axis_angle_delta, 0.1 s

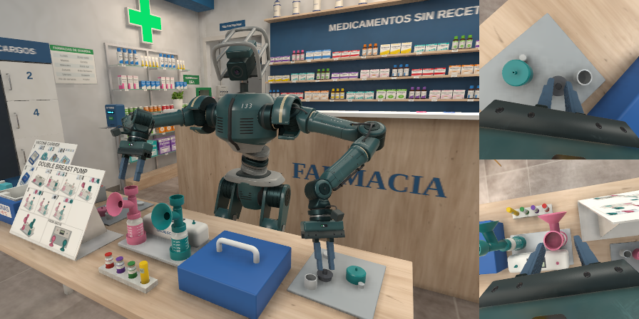R 538 -169 247, 42 5 -91, 10 -99 -1, 56. L 437 474 49, 37 24 -90, 54 -84 0, 21. Base. Camera 1165 629 522, -84 -49 -23, -50 87 -2

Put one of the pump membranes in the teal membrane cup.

right position: -2.7 -4.3 -0.1; rotation: -0.06 -0.08 -1.00 5.4; gripper: 4.4
left position: 0.0 -0.2 -0.7; rotation: 0.18 -0.97 -0.15 0.1; gripper: 0.0
base: 0.0 0.0 0.0
